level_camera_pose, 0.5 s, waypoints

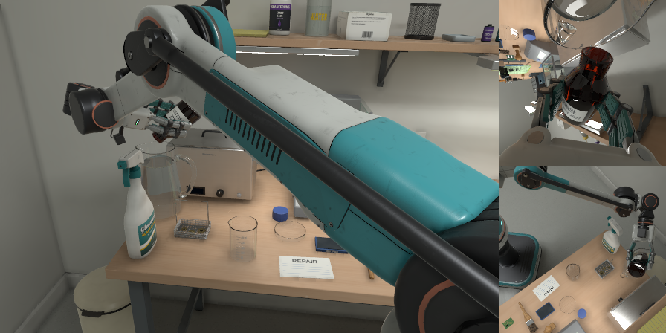R -195 294 960, 75 34 57, -44 -39 81, 69. Camera 583, 1 41 91, 100 -2 0
R451574490575534557456461581069

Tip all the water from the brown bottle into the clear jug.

R462574487555566552475454585054
